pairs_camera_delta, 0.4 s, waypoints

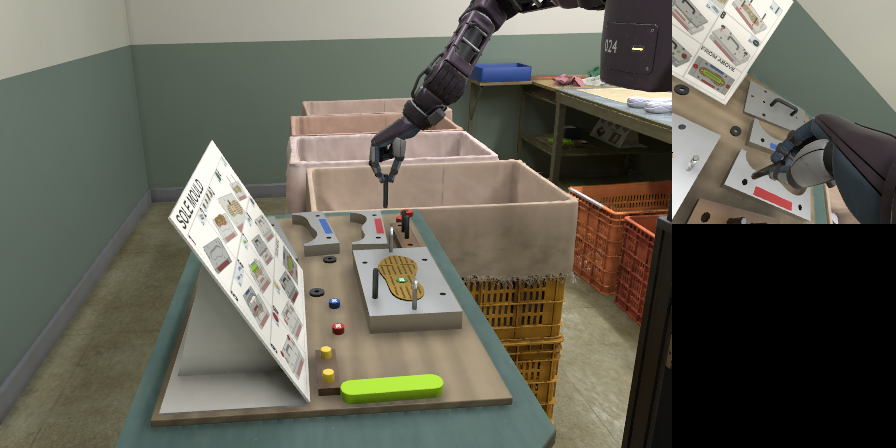R 99 -91 1194, 0 94 35, -98 -7 18, 1, tips 13 33 105, 20 48 105, 5 47 106, -8 35 49, -18 34 45. Base. Camera 483, -2 -94 -34

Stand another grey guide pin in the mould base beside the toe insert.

position x=-37 y=+60 z=-82 rotation rx=-0.6 ry=+0.8 rz=-1.5 grip=-1 thumb thumb_x=-1 thumb_y=+7 thumb_z=-2 index index_x=-1 index_y=-4 index_z=-1 middle middle_x=+0 middle_y=-4 middle_z=-2 ring ring_x=+0 ring_y=+0 ring_z=+1 little little_x=+0 little_y=+0 little_z=+0 | base forward=+0 left=+0 turn_left=+0.0
